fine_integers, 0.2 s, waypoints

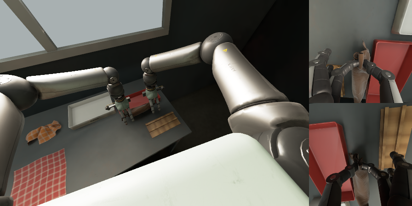R 558 -142 931, -4 0 -100, -99 -14 4, 0, tips 0 -12 144, 23 78 145, 0 6 145, -23 78 145. L 532 50 931, -4 -1 -100, 99 14 -4, 1, tips 0 12 143, 23 -78 145, 0 -6 144, -23 -78 145. Base. Head -18 54. Camera 127 -23 1546, 56 -18 -81, -31 -95 0
55820,-14159,93136,23493,-20435,-384,1,0,-1212,14352,2303,7797,14472,0,559,14499,-2303,7760,14511,53158,4978,93129,-20375,-23570,528,85,0,1232,14348,2303,-7756,14512,0,-623,14436,-2303,-7789,14527,0,0,0,-3153,9410

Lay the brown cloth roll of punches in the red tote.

56843,-16317,93228,23667,-20048,-470,0,0,1728,12569,2303,7760,14488,0,-3503,11142,-2303,7847,14518,53684,2870,93239,-20060,-23828,534,0,0,-1713,12533,2303,-7747,14520,0,3378,11330,-2303,-7803,14448,-1,-14,1,-3156,9409
